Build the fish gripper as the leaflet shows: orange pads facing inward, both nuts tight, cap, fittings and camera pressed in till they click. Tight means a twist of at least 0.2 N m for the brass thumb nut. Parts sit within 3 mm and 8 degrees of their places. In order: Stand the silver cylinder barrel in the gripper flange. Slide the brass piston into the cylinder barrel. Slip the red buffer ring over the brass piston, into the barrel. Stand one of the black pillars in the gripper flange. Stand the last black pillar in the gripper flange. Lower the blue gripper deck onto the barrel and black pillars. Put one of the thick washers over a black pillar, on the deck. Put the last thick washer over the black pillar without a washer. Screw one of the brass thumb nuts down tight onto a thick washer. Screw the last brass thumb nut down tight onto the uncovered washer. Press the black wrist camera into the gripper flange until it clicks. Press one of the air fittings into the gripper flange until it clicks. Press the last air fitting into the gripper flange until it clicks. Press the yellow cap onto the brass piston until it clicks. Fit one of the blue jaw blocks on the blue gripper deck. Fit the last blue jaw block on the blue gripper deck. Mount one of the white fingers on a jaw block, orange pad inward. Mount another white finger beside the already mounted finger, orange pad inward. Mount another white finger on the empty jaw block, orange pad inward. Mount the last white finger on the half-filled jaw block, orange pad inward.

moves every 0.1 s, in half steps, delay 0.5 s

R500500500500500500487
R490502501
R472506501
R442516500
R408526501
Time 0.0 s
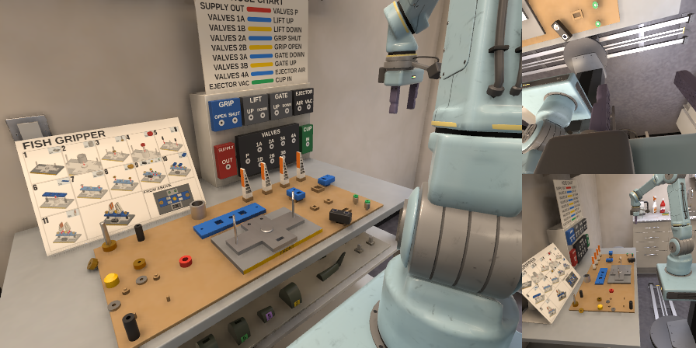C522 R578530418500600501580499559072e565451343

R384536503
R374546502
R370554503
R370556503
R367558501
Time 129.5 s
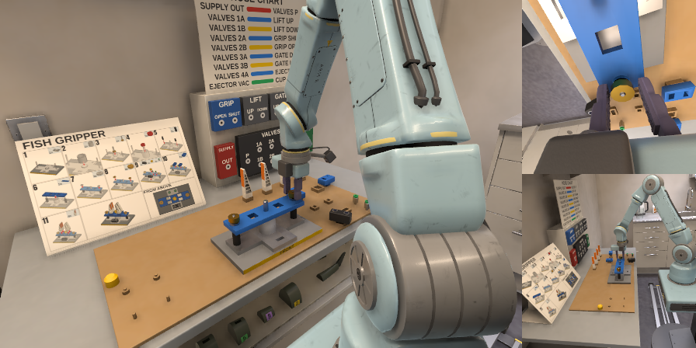C522 R517578404500600500429500571033e536463358

R498500502500484500500
hold
hold
R500500500500502500488
R500500498500508500500
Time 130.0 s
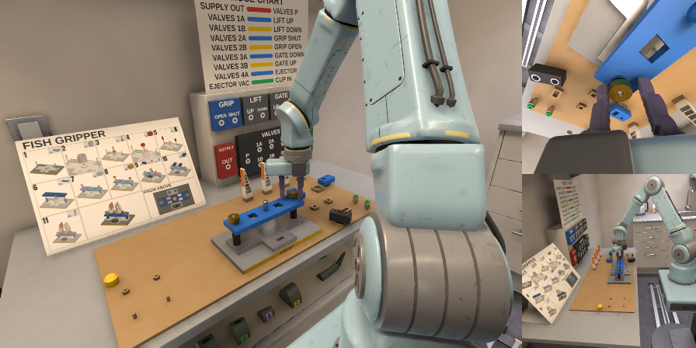C522 R517578407500600500400500500033e543465361

R500500496500534500500
R499500494500564500500
R497500490500590498495
R495500490500608498500
R491500491500618500500
R489500493500618498500
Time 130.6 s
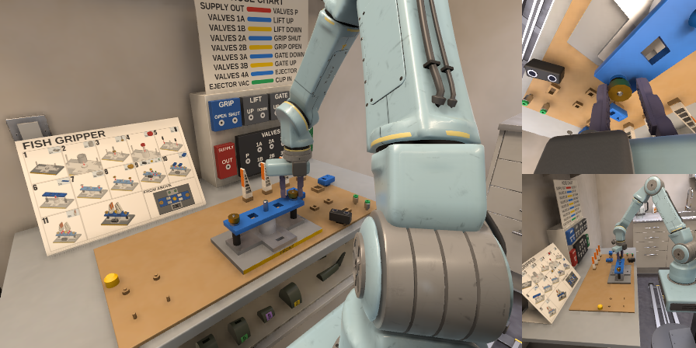C522 R517578407500600500400500503024e542465361

R487500495500616498500
R488500497500616498500
R486500501500616498500
R486500503500618498500
R489500507500616498500
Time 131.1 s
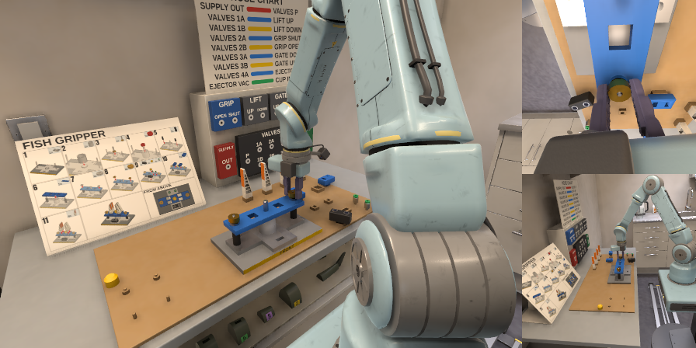C522 R516578405500600500444500583024e533463358

R489500509500616500500
R491500511500618500500
R493500513500618498500
R495498515500616498500
R499498514502618498500
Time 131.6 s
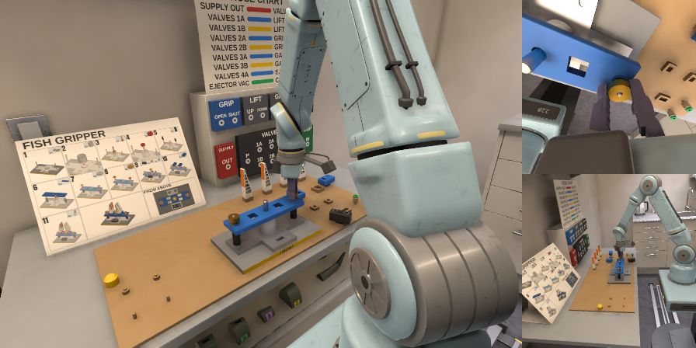C522 R513578404500600500550500587024e522463356

R501498514502618498500e449514497
R505498514502618498500e447516497
R507498513502616498500
R509498511500618498500
R511498509500618500500
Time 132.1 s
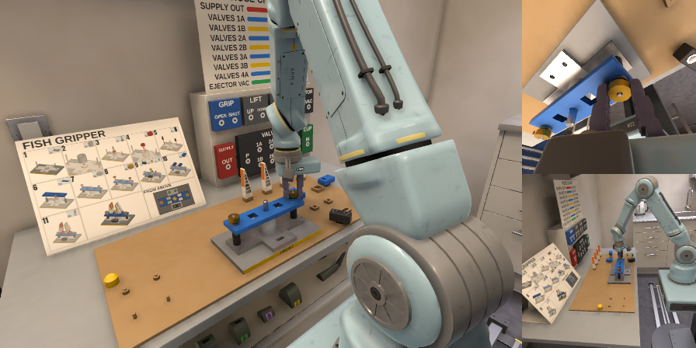C522 R511578407499600499600500493024e511465356

R513498505502618500500
R512496503502618498500
R512496501500618498500
R510496497502616500500
R510496495502618500500
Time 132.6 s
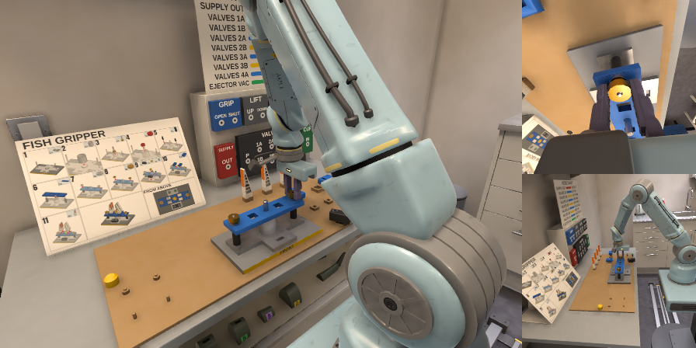C522 R513578410500600500537500407024e498469355

R507496493502618500500
R505496491502618500500
R501496490502616500500
R499496490502616500500
R497496492502600500500
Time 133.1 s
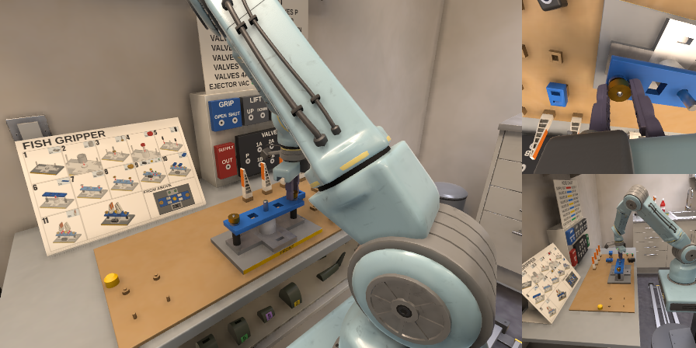C522 R516578409500600500433500426024e484477354

R495496494502580500510
R496494498502546500500
R496496500
hold
R498500502498494500500
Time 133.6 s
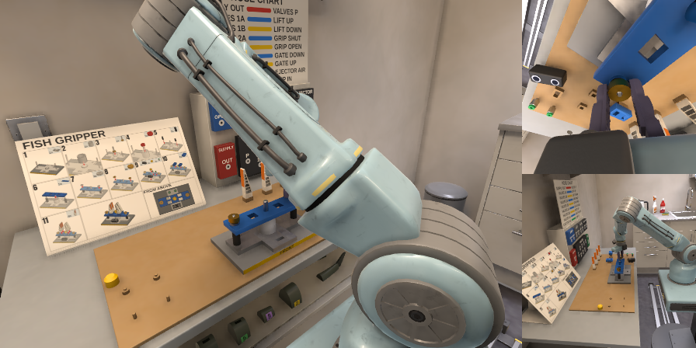C522 R517579406500600500404500527024e468490353

R502500504498466500500
R507500505500434500500
R507500509500406500500
R503502514498390500500
R500502516498384500500
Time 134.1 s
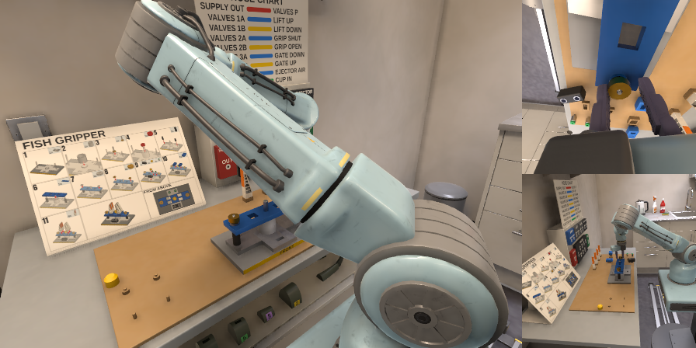C522 R517578405500600500415500553034e466493352

R495500515498384500500
R491500513498382500500
R489500511498382500500
R487500507498382500500
R484500504500382502500
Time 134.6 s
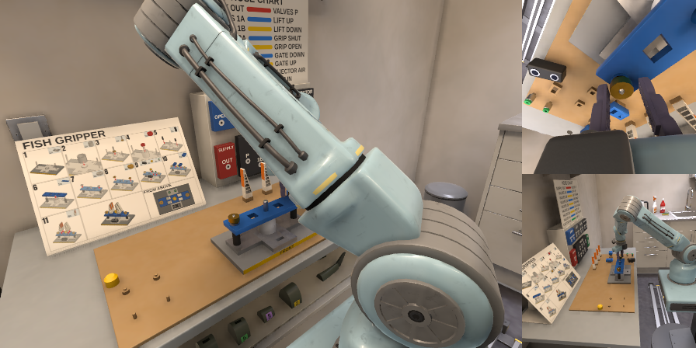C522 R518578408500600500402500479034e478481354

R484500502500384502500
R486500497498384500500
R485500493498384500500
R487500491500384500500
R489500489500384500500
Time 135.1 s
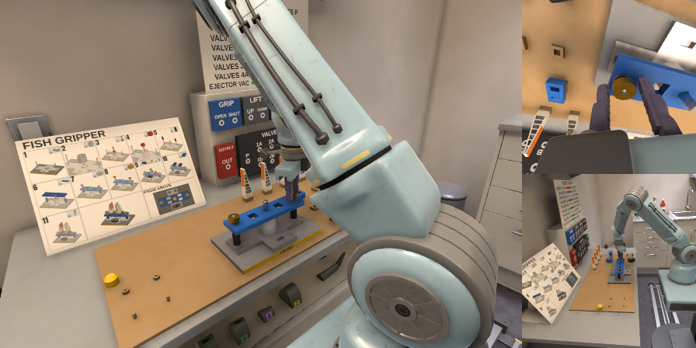C522 R515578411500600500478500403034e494472356

R491500487498384500500
R494500484498382500500
R500500484500384500500
R502500484500384502500
R506500483498384502500
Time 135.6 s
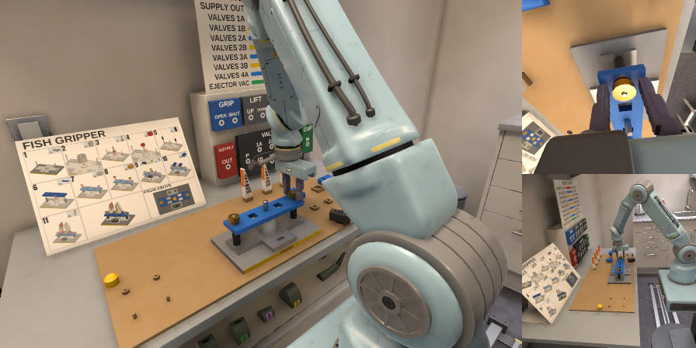C522 R511578410500600500578500437034e506466356

R509500485500382500500
R511500489500384500500
R513500493500384502500e536496502
R516502494498382502500
R516500496500382500500
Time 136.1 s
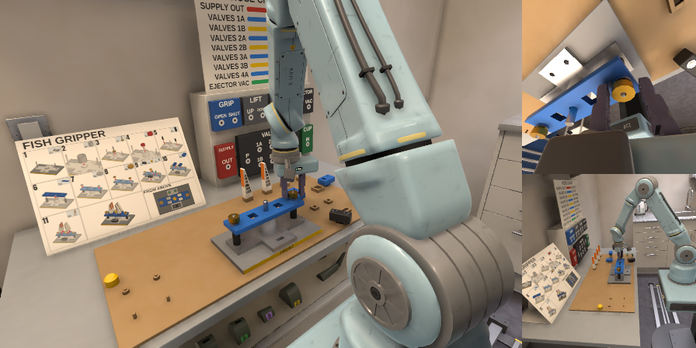C522 R510578405500600500590500543034e518463356

R516500502500382502500
R517500506498382502500
R515500509500382502500
R511500511500384502500
R507500513500386500500
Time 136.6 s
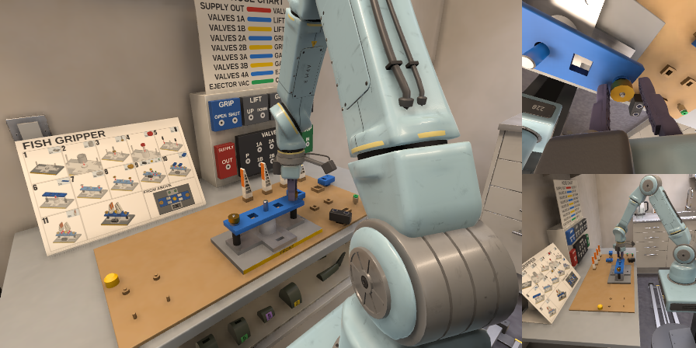C522 R514578403500600500501500600034e528462357

R501502514500400500500
R495502511500422502500
R497500506500454502500
hold
hold
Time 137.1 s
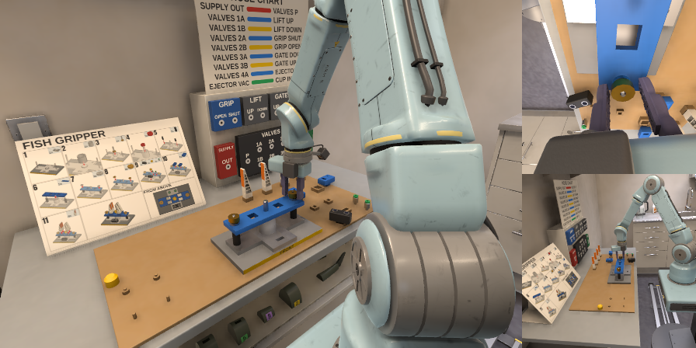C522 R517578405500600500410500544034e540464360

hold
R498500500498500500482
hold
R498500500500500500500
hold
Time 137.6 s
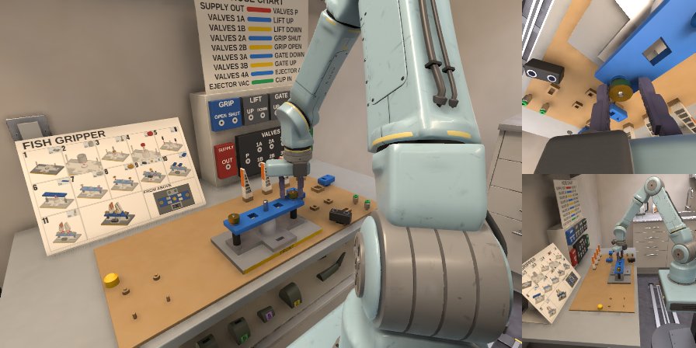C522 R517578407500600500400500497034e544465362

hold
hold
R500500498500518500500
R499500494500548500500
R497500492500578498500
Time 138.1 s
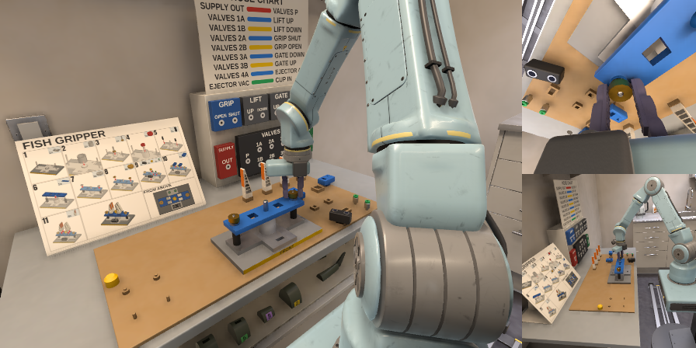C522 R517578407500600500400500497025e544465362

R495500490500600498500
R493500491500612498500
R489500491500616498500
R487500493500616498500
R488500497500614496500
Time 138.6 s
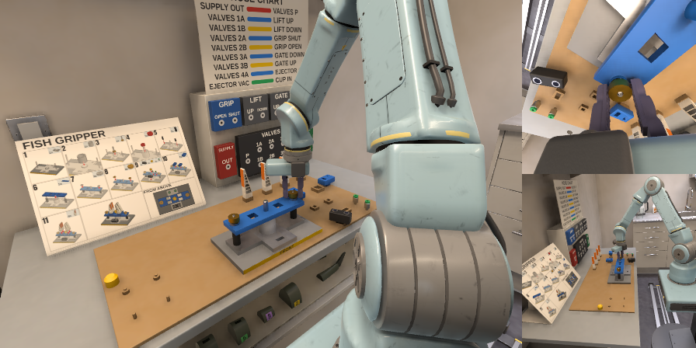C522 R517578406500600500402500522025e541464361

R486500499500614496500
R486500503500616498500
R486500505500616500500
R487500509500616500500
R489500511500618498500e449506495
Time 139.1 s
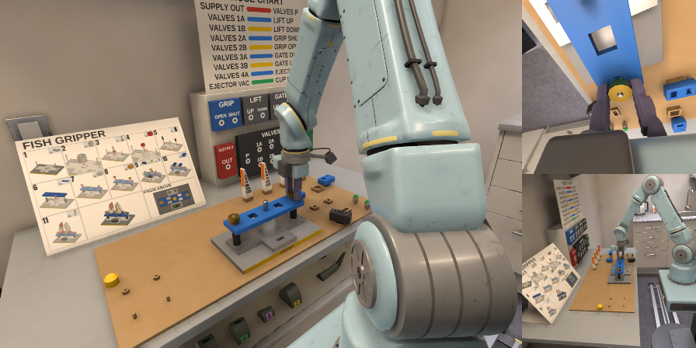C522 R515578404499600500472500596025e530462358

R491500513500618498500e449508495
R495498515502616498500e455510496
R497498514502616498500e456510498
R502498516502616498500e456512498
R504498516502616498500
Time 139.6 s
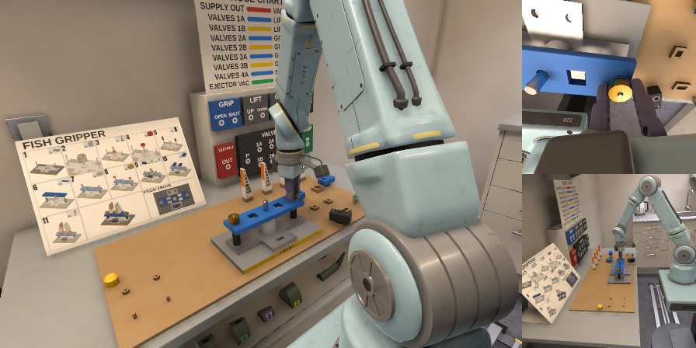C522 R512578405500600500573500568025e518463356

R505498514502616498500
R509498511502614498500
R511498509500616498500
R513498507500616498500
R511496505500606498500
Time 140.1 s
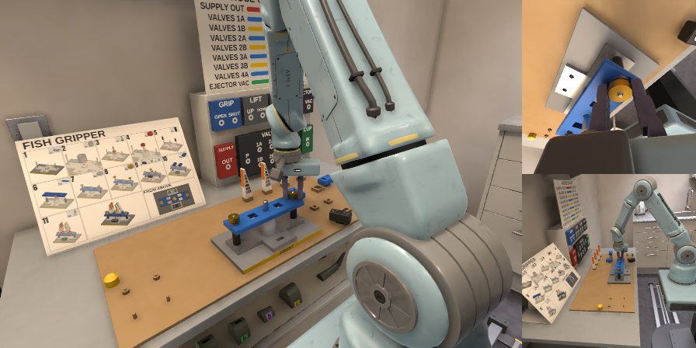C522 R511578408499600499594500465025e507466356

R510496503500590498500
R508496501502572500500
R506496501502554500500
R504496500500544500500
R504496500500542500500
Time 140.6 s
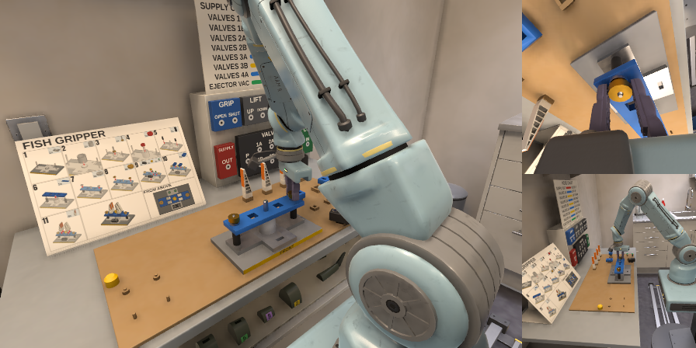C522 R513579410500600500512500401025e495471355

R504496500500542500500
R502496500500540500500
R502496500502534500500
R502496500502526500500
R502496500500518500500
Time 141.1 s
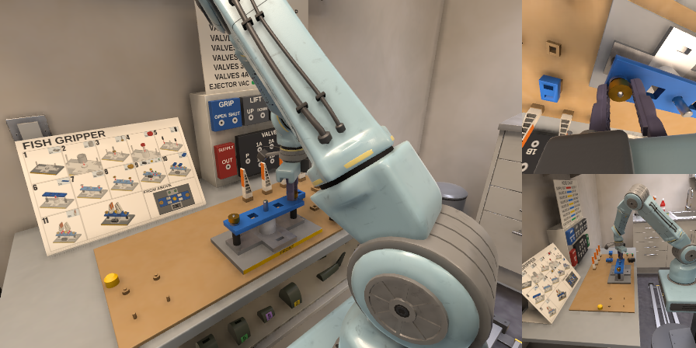C522 R515579410500600500455500410025e489474355

R500496500500514500500
R502496500500514500500
R502496498500514500500
R502496498500520500500
R502496498500532500500
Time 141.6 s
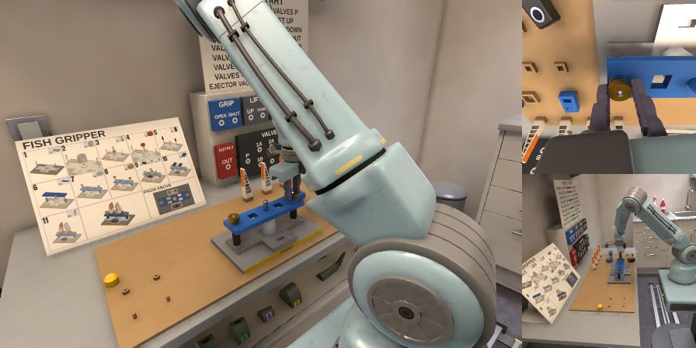C522 R516579409500600500430500428025e485477355

R502496496500540500500
R502498496500540500500
R502498496502542500500
R502498496502542500490
R502498496500536500500
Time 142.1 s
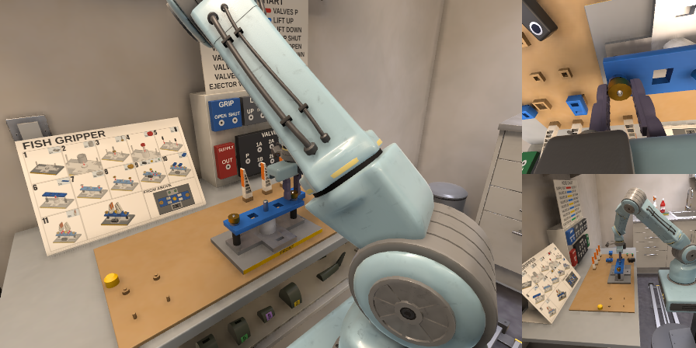C522 R516579409500600500419500441024e482478354

R500498496500526500500
R500500500500490500500
hold
hold
hold
